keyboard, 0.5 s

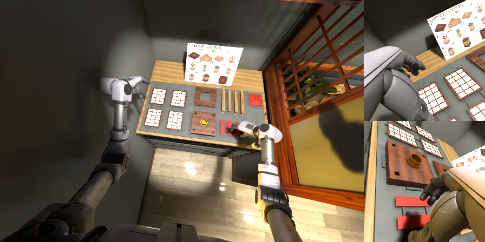R 377 830 240, -6 100 4, -74 -7 67, 56, tips 15 11 124, 24 82 125, 5 82 125, -11 40 66, -27 38 60. L -208 614 422, 28 96 1, -21 7 -98, 96, tips 15 12 123, 26 -105 124, 5 -106 125, -16 -106 122, -40 -102 103. Base. Camera 949, 0 93 36, 100 0 0

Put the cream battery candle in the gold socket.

R> d126 f14 s57 k3 e21 l2
